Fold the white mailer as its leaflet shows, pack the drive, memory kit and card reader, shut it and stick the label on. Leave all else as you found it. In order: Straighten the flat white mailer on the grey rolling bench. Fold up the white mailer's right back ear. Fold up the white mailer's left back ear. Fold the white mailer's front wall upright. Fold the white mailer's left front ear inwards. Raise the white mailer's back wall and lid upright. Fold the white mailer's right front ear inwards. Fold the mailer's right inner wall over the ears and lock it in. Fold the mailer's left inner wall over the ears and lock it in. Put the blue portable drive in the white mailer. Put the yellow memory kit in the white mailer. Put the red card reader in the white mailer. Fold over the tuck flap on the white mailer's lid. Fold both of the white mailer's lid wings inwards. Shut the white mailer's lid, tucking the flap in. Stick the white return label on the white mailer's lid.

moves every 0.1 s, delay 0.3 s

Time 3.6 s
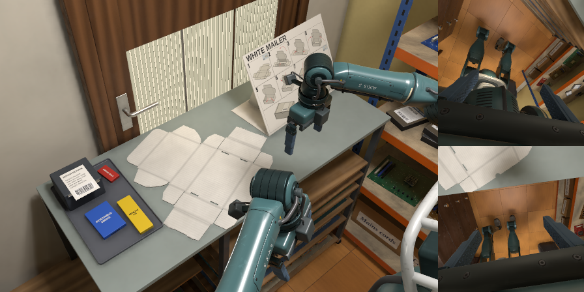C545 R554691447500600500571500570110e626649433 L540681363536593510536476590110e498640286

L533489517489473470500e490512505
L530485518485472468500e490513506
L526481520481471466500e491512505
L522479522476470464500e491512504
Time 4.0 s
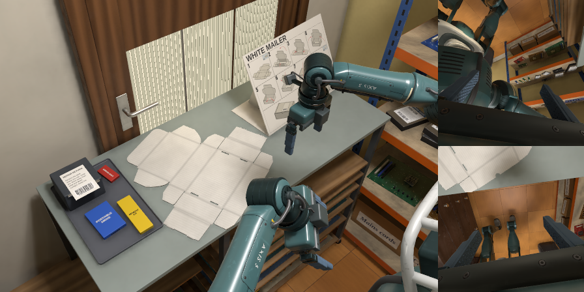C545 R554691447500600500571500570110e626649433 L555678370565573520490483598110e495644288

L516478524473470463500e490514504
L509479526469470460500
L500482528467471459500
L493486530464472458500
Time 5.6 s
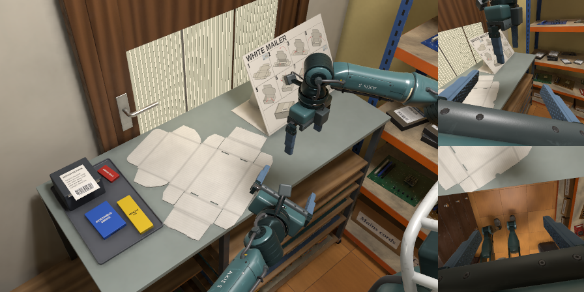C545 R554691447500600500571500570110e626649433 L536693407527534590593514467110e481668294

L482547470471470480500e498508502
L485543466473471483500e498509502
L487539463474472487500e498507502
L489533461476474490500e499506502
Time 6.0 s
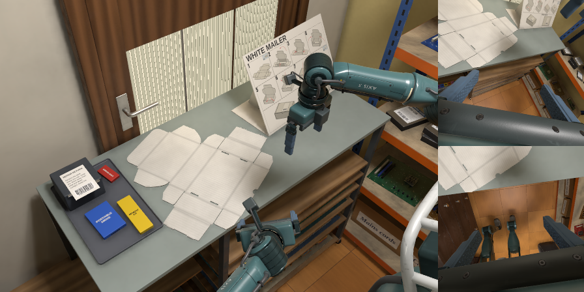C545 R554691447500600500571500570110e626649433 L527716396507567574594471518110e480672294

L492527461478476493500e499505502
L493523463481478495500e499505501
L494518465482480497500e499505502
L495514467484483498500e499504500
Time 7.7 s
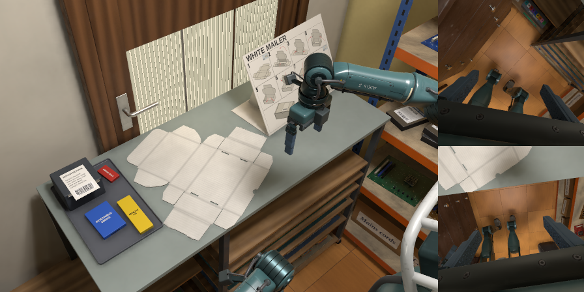C545 R554691447500600500571500570110e626649433 L519739355487599506537500593110e479679294

R499534493502492502460 L500500500500500500460
R498545490502489503460 L500500500500500500460
R497551489502487504460e509516510 L500500500500500500460
R497552488502487504460e506515509 L500500500500500500460
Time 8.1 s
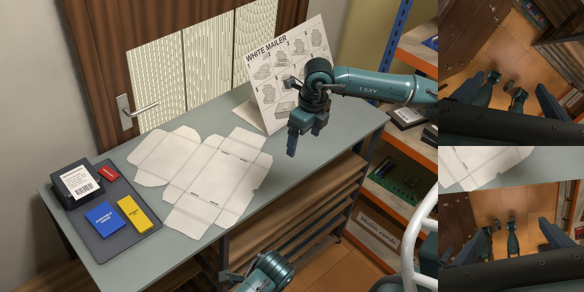C545 R554697446499600501567500574086e629652435 L519739355487599506537500593082e479679294

R497553488503487504460e504517509 L500500500500500500460
R497552489503487504460e502519509 L500500500500500500460
R498546489502489503460e499517507 L500500500500500500460
R499535491501492503464e499512505 L500500500500500500467
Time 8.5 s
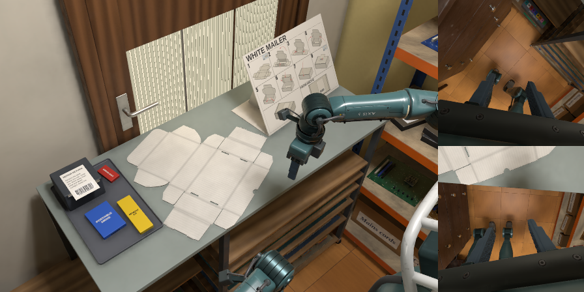C545 R553720441493600504552501585050e631659440 L519739355487599506537500593046e479679294

R499522495501494502500 L500500500
hold
R500501500
hold
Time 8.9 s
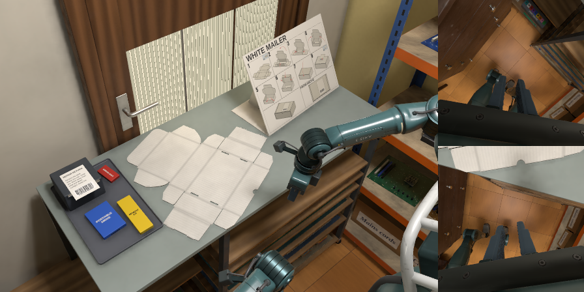C545 R552738436487599505538500592014e631665442 L519739355487599506537500593010e479679294

hold
B503499499
B512495497
B524491494
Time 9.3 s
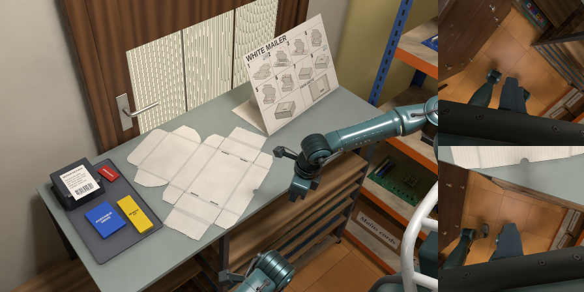C545 R552739436487599505537500593000e631665442 L519739355487599506537500593000e479679294

B535486492
B544482490
B550480488
B555478486
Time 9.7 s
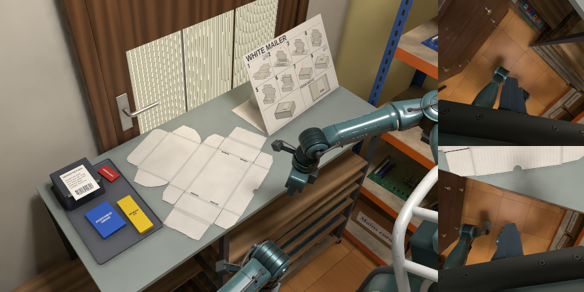C545 R550739446487599506539500592000e629665451 L516739366487599506539499592000e474679305

B559476485
B558477486
B555478487
B550480488
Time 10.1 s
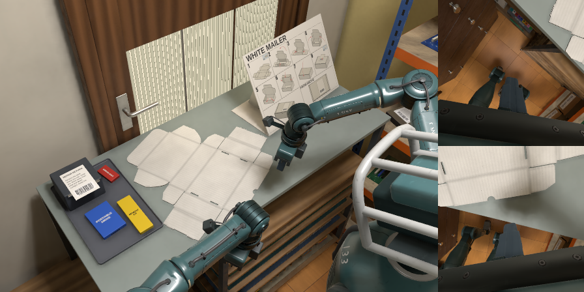C545 R545739473487599506542500591000e624665474 L508739393487599506543500590000e464679335

B543482489
B534486491
R500499498 B524491494
B512496497
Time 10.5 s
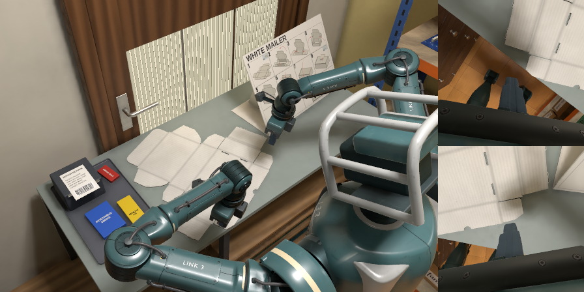C545 R541739498488599506546500589000e620665495 L501739420488599507546500589000e455679362

L500500499500500500500
hold
L500499499
hold
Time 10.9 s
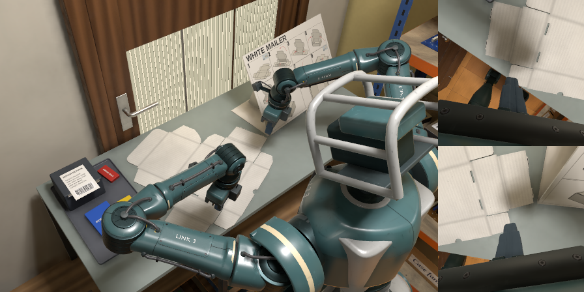C545 R540739504488599507547500588000e619665502 L499739428488599507547500588000e453679371

hold
hold
R501512501 L499512498
R502526503499500499500 L497526496499500499500
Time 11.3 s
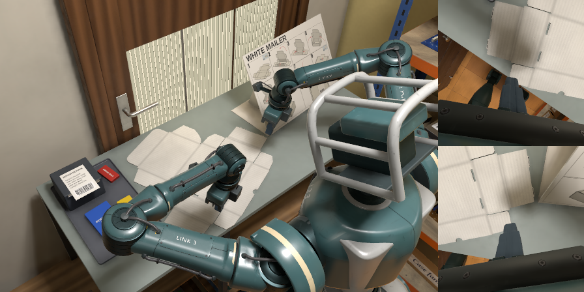C545 R540739504488599507547500588000e619665501 L499739427488599507547500588000e453679370

R502537504499501498500 L496537495499501498500
R502541505499501498500 L496541494
R503536504 L496536494500500499500
R502526503 L497526496500500499500
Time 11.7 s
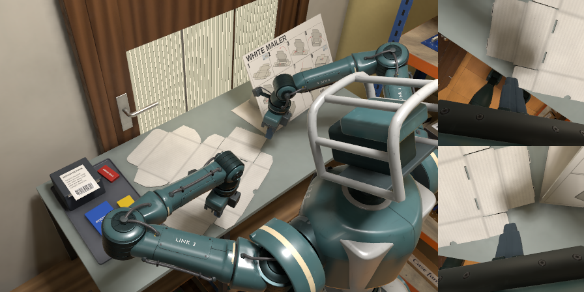C545 R541749505489599506547500588000e617669503 L498749426489599506548500588000e452684369

R501518500500501500500e498512503 L499517499
R500512498e500513503 L501512501
R499508499500500500500e500509502 L501508501
R499506500e497502500 L500506500
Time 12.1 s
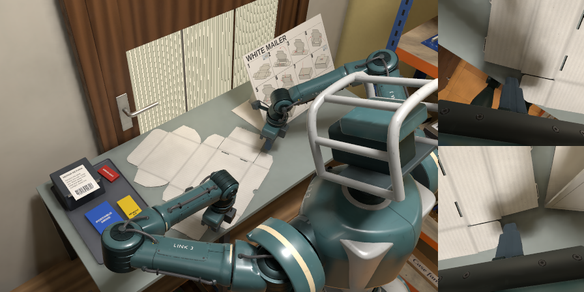C545 R542762506491599505548500588000e615676505 L497762424491599505548500588000e451691368

Re498502500 L500507500e500500502
R500507500 L500507500499500499500
hold
hold
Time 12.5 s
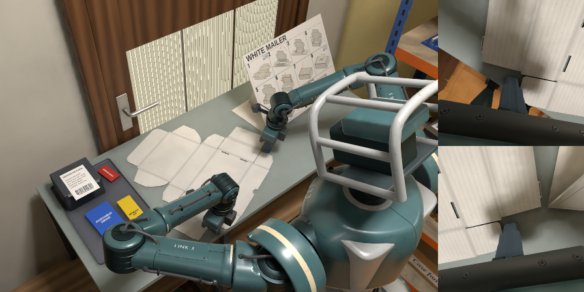C545 R542763506491599506548499588000e615678505 L497763424490599506548500588000e451691369

R500503497 L502505502
R501500494499501500500 L504503504500501499500
R500500492 L505502506500501499500
R499499494 L506502507
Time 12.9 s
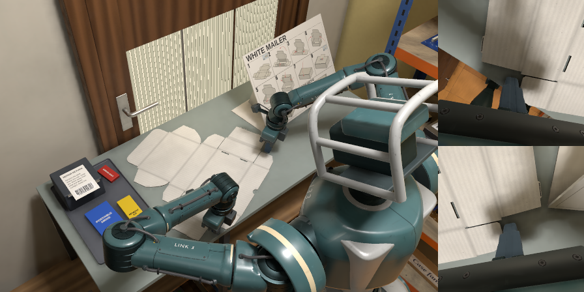C545 R542763506491599506548499588000e615678505 L497763424490599505548500588000e451691369

R502499496 L506502504
R506500494500501500500 L507502500501501500500
R511500488500504500500 L506502497501504499500
R516499481500507500500 L503502495501508499500
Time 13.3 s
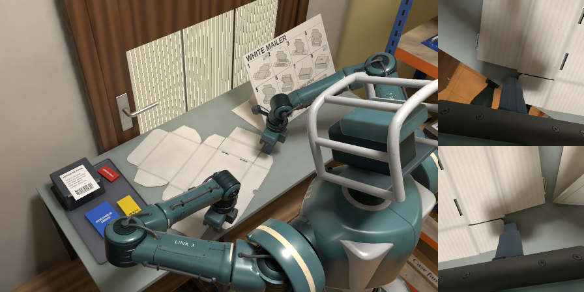C545 R542762503491599505549500587000e616678505 L499763425490599504549501587000e451691372

R518500474499511500500 L494502495500511499500
R516500469499514501500e507494498 L486502497500514499500
R513500467499515501500 L478502502501516500500
R510500468498515500500 L475502506501517500500
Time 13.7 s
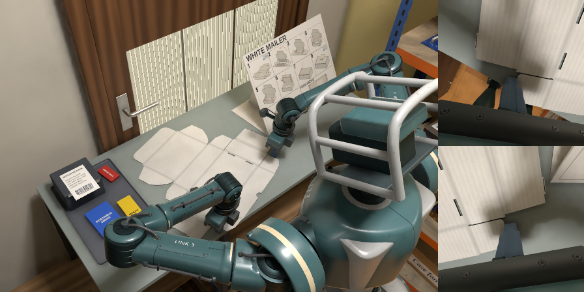C545 R549762497492599507558499581000e620677505 L499763424491599506558501582000e451691369

R507500475498514500500 L479501510501514500500
R506500482499511501500 L485501512501511500500
R506500492499506501500 L494501514501507501500
R507500500498503501500e512507500 L503501514
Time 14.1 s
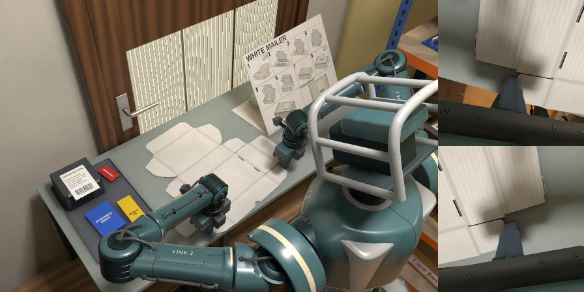C545 R555762485494599509575498566000e621675504 L490763424493600507575500567000e450691361

R507500504e517510501 L508501513502502500500
R507500505e514509500 L509501510
R506499505 L503500504
R507497506 L497498498
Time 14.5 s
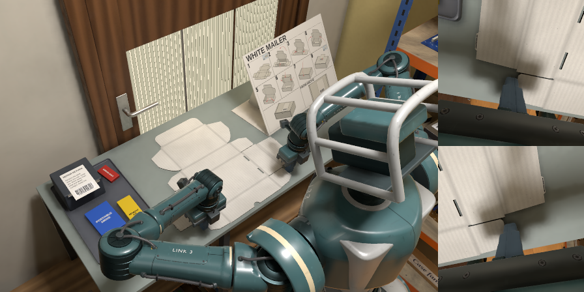C545 R558762484494599509579499561000e625677505 L489763428492599507579502562000e451690365

R506491505 L495492497
R503487502 L498487498
R500491500 L499491499
R499497500 L500497500
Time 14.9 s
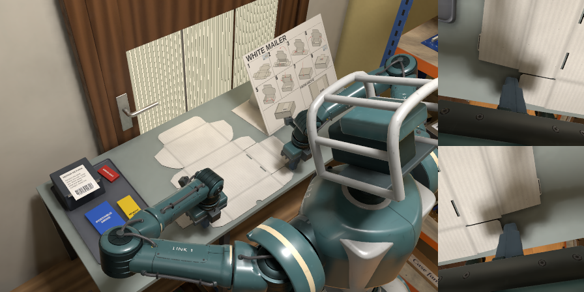C545 R561761487493599508579500561000e631678504 L489761428493599508579500561000e450690364

hold
hold
R495499508504500503500 L503500512503500497500
R488497516508500506500 L506500526506501495500e501500511
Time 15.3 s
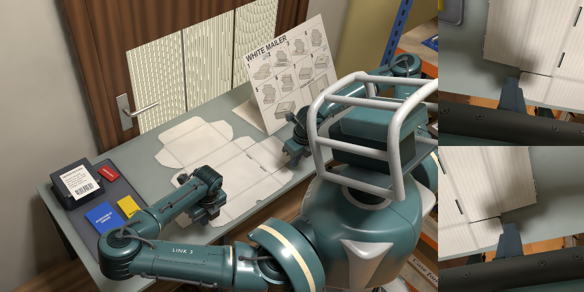C545 R561758487493599508579500561000e631677504 L489759428493599509579500561000e450689363

R484496522511500508500 L508500535508502493500
R482496525512499509500 L509500540509502492500
R481496526512500510500 L509500541509502492500
R478496528513500510500 L510499542510502491500
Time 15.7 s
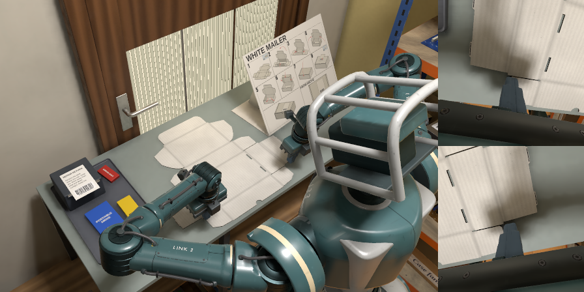C545 R557757493486597519579500561000e631677504 L491759438500599516580490560000e451689367

R476498532511500509500e491502502 L510499542510502491500
R473501535509500507500e487502503 L509499541510502492500
R472505536505500504500e480503503 L510499541510501492500
R472507534 L509499540510501492500
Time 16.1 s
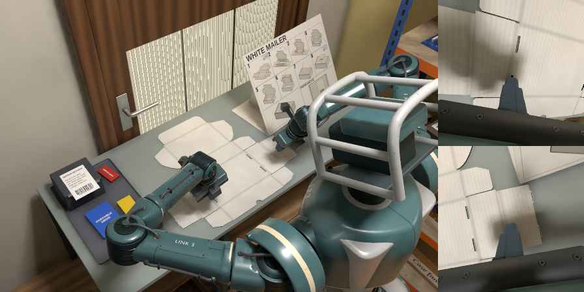C545 R547756505472589535579500562000e629678504 L495759457514595530579472554000e452694375

R477506527 L508499535509502493500
R483505519 L507500529507501494500e505509512
R491507509 L504506517504501496500e504506509
R497509502 L501513506
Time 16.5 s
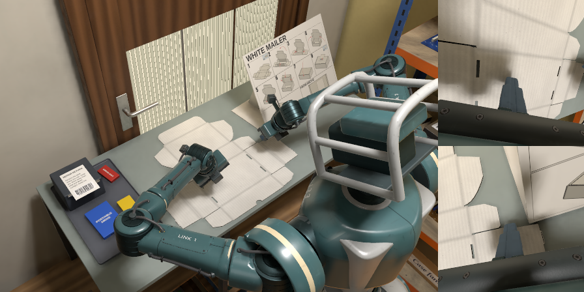C545 R535758520469587539579500562000e620680506 L499759474525587542576455547000e455699383

R500509499 L499517500501500500500
R500507500 L500517499
L500517499
R500504501500500500500
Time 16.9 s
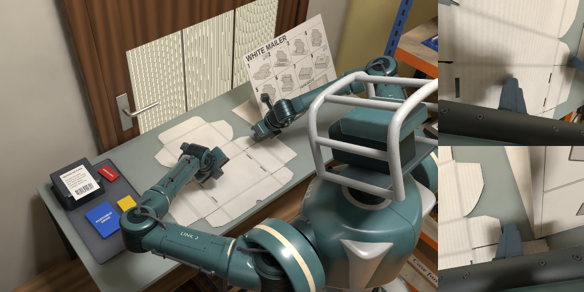C545 R533761522469587539579500562000e617681506 L500762478529584546575450544000e456702385

hold
hold
R497502498499499499500 L500518499
R494500496 L499520499
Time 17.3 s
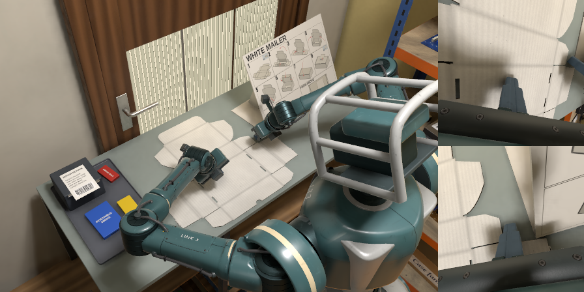C545 R533762522469586540579500562000e617682506 L500762478529583547575450544000e456702385

R493500495
R495500498
R496497499
R496493499
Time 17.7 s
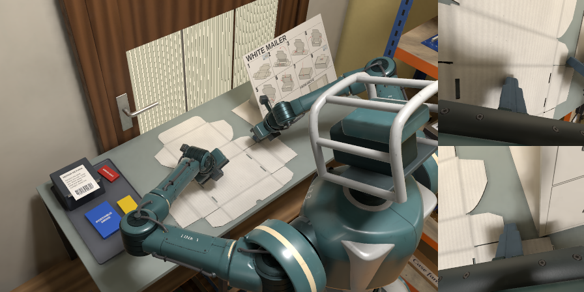C545 R532761520469586540578500562000e616682506 L500762478529583547574449544000e456702384

R495490498498498502500
R495489498497497504500
R494489497496496505500
R492489496495495506500
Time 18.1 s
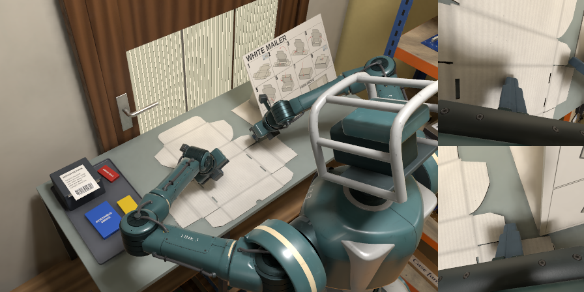C545 R531758520469587539578500562000e616680506 L500762478529583547574449544000e456702384

R489490494495495507500
R486489491494495506500
R484491490492496502500
R481492489491498499500
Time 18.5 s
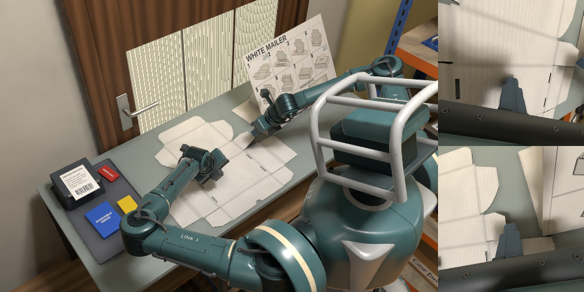C545 R529753518459586532573511567000e621680506 L500762478529583547574449544000e456703384

R479496486490499496500e476494499
R479502485489499493500e470495498
R479507486489500491500
R481513488489500491500
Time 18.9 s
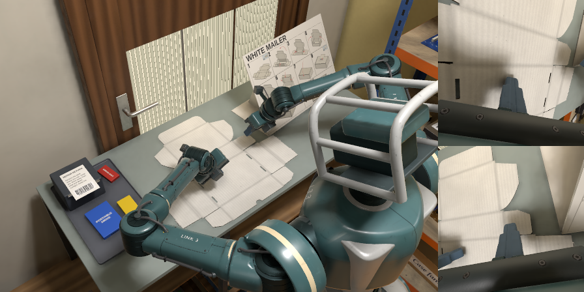C545 R521750512459589519571519568000e615678505 L500762478529583547574449544000e456703384

R484517490489500492500
R488519493490500492500
R492518496492500491500
R495515498494500491500
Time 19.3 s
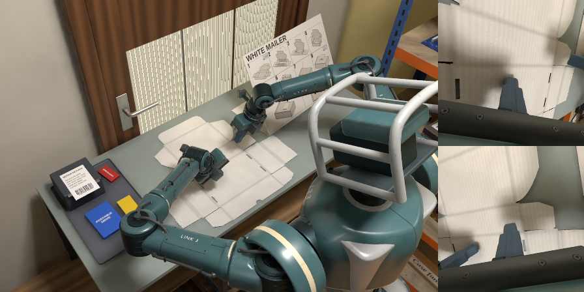C545 R513754506471596503574520565000e601680504 L500762478529583547574449544000e456703384

R497512499495500494500
R498509501496500497500
R499506502498500498500
hold
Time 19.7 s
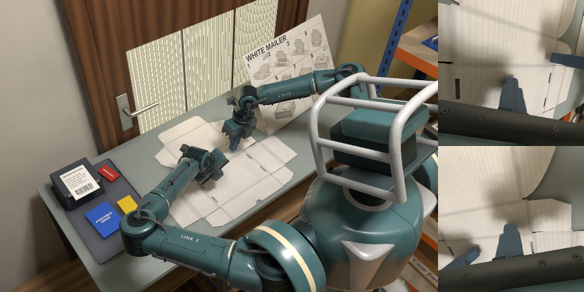C545 R511760504482598493576518563000e592685502 L500762478529583547574449544000e456703384

hold
hold
hold
hold
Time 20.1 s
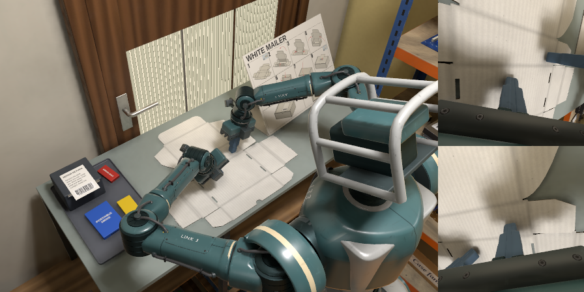C545 R511761504484598492576517562000e591686502 L500762478529583547574449544000e456703384

R498503503
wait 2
R499502502
hold
R500502503
R507496508504501502500
R516488515509501506500
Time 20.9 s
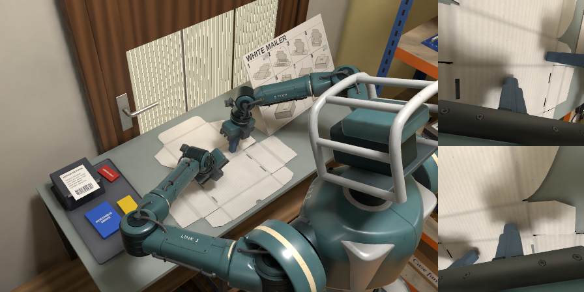C545 R511761504484598492576517562000e591687502 L500762478529583547574449544000e456703384

R526485522514500509500
R533487527517500511500
R536493530518501513500e555488503
R536500530518501513500
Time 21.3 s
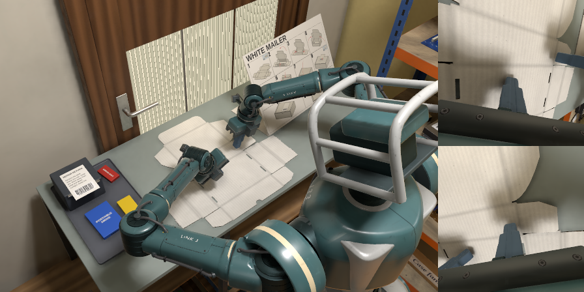C545 R518757510476597505575515564000e602681505 L500762478529583547574449544000e456703384

R526509521513500509500
R512517511506499504500
R504518506502500501500
R500515503
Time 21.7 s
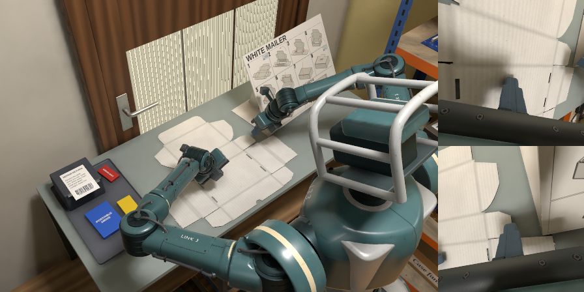C545 R533755520459587528573513567000e624680505 L500762478529583547574449544000e456703384

R499511502
R498508501
hold
hold
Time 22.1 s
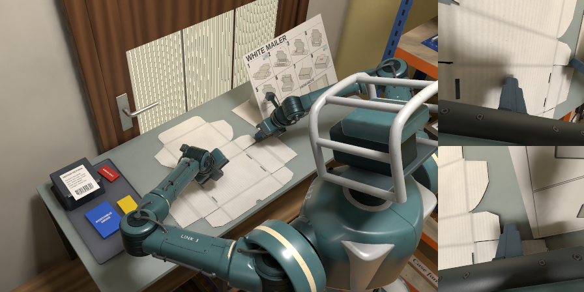C545 R534761522458586530573512567000e624683506 L500762478529583547574449544000e456703384

R493501500499499501500 L500522499
R488498498498498502500 L500523499
R488498497497497503500
R492499497497497503500
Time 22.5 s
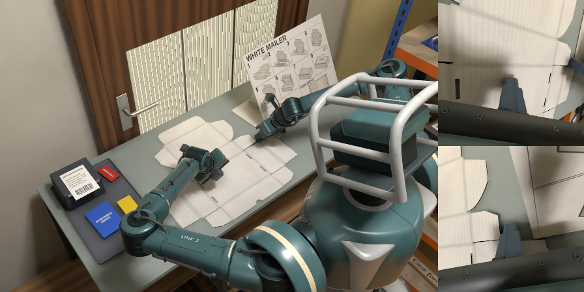C545 R533761521457585530573513568000e624683506 L500762478529583547574449543000e456703384

R493497497
R492493496
R492489496
R491488495
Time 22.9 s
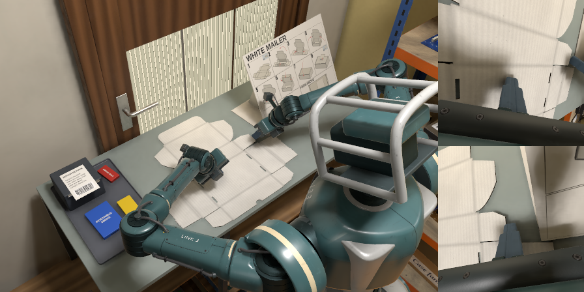C545 R531760520454585526570517569000e624683506 L500762478529583547575449543000e456703384

R489488493
R486488491498499500500e490490499
R482490488495499498500
R479495486493499495500
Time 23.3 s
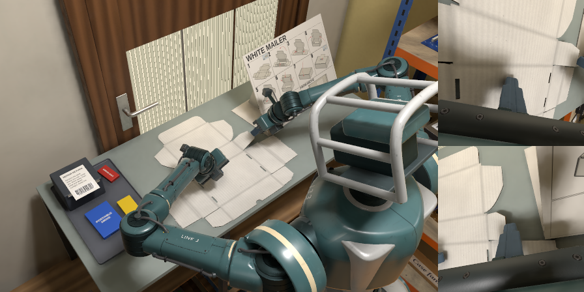C545 R529753519454585527570517569000e623680505 L500762478529583547574449543000e456703384

R477499485491500493500
R478502486490500492500
R479508486489500492500
R481513487489500492500
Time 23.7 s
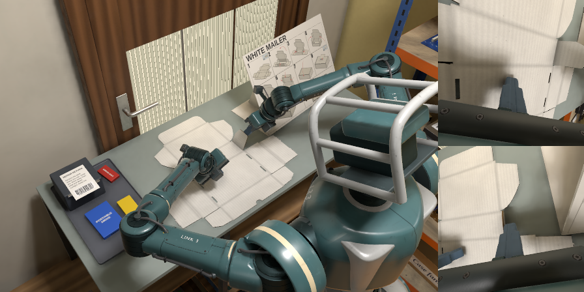C545 R521750512459589518571519568000e614677505 L500762478529583548574449543000e456703384

R484517490489500491500
R487519493489500491500
R491519496491500492500
R495517498494500492500
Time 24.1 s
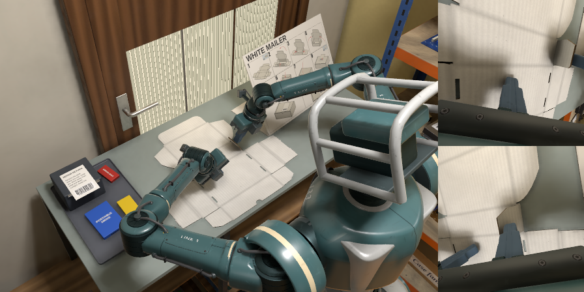C545 R513754506471596503574520565000e600680504 L500762478529583548574449543000e456703384

R497513500496500494500
R498510501497500496500
hold
hold
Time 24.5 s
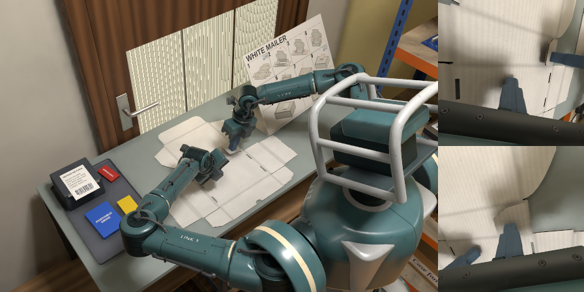C545 R511760504482598493576518563000e592685502 L500762478529583547574449543000e456703384

hold
hold
R504498497
R510493490e510487502
R514490484 L500519499
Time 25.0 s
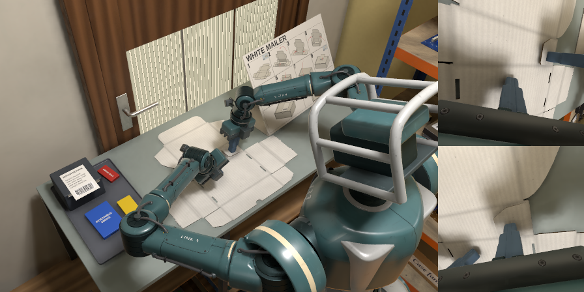C545 R511761504484598492576518562000e591686502 L500762478529583548574449543000e456703384

R514490482 L500514499
R509494489 L500504499
R502498496 L497493497497499501500
R497501496499500502500 L486490491494498504500
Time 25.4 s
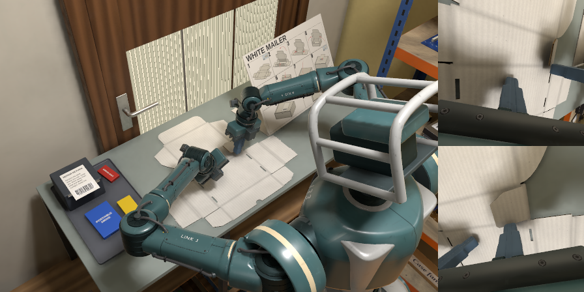C545 R517756497483598492576518562000e597680503 L500762478529584547574450544000e456703384

R494501492498499506500 L473491485491498508500e497482496
R492502490498499509500 L465495482488497509500e497481495
R491503489498499511500 L462496482487497509500e498482497
R490503488497499511500 L459499483487497510500
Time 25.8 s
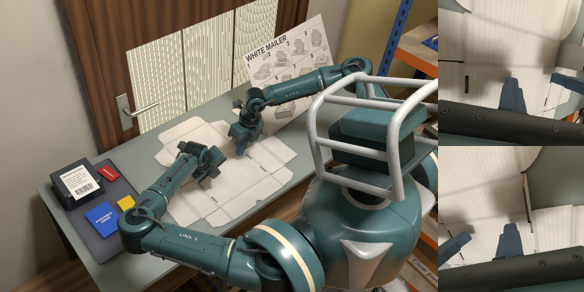C545 R516756495479597491575522563000e598680504 L494759475523589540576458550000e455698383

R491503488497499511500 L458503486487498510500
R490502488497499511500 L457506488487498510500
R491502488498499511500 L457507490488498509500
R492502490498499510500 L465506492490498508500
